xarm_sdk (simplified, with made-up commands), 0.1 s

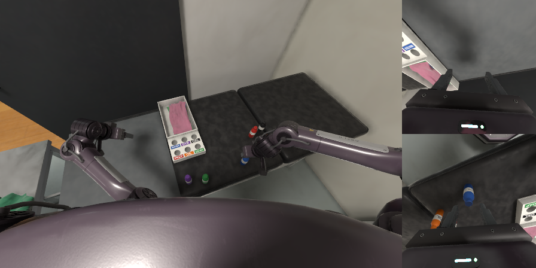R 411 -232 121, 26 2 -96, -8 100 0, 50. L 481 389 174, 42 -4 -91, 9 100 0, 78. Base. Camera 123 0 778, 52 1 -85, 1 -100 0
right.set_servo_cartesian([411.0, -231.7, 121.1, -179.8, 15.2, -175.2])
right.set_gripper_position(388)
left.set_servo_cartesian([481.5, 388.6, 173.9, -179.9, 24.9, 175.1])
left.set_gripper_position(604)
base.move(0.0, 0.0, 0.0)

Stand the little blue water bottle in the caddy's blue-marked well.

right.set_servo_cartesian([410.9, -229.9, 102.3, -179.8, 15.3, -175.2])
left.set_servo_cartesian([481.5, 388.7, 173.8, -179.9, 24.8, 175.2])
base.move(0.1, -0.1, 0.0)
